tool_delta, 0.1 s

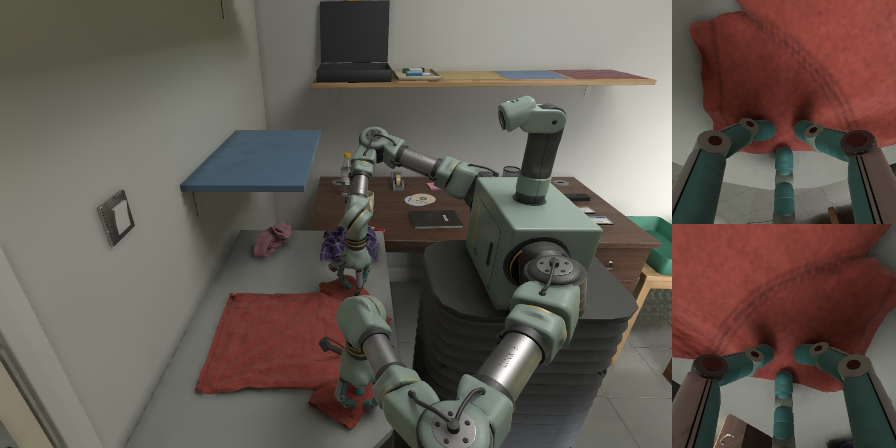R 48 747 960, 0 100 0, -20 0 98, 22, tips 0 -19 147, 17 9 146, -16 9 147. L 40 747 564, 0 100 0, 5 0 100, 22, tips 0 20 147, 17 -9 146, -16 -9 146. Base. Camera 1543, -1 48 88, 100 2 0

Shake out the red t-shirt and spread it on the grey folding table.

R499501501500500500501t500501499i500500500m500501500 L499496501500499500501t500499500i501498500m500500500 B500500500
